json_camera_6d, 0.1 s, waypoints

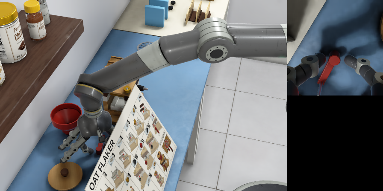R -160 184 1391, 1 74 67, -96 20 -21, 34, tips 0 -30 176, 30 124 157, 0 27 178, -30 122 159. Base. Camera 1098, -1 -74 -67
{"arm": {"position": [-0.160, 0.184, 1.391], "rotation": [0.286, 0.642, -0.711, -0.958, 0.199, -0.206], "gripper": 0.034, "thumb": [0.000, -0.030, 0.176], "index": [0.030, 0.124, 0.157], "middle": [0.000, 0.027, 0.178], "ring": [-0.030, 0.122, 0.159]}, "base": [0.000, 0.000, 0.000]}

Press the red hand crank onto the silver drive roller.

{"arm": {"position": [-0.160, 0.184, 1.391], "rotation": [0.280, 0.648, -0.708, -0.960, 0.192, -0.204], "gripper": 0.025, "thumb": [0.000, -0.025, 0.176], "index": [0.030, 0.124, 0.157], "middle": [0.000, 0.023, 0.178], "ring": [-0.030, 0.125, 0.156]}, "base": [0.000, 0.000, 0.000]}
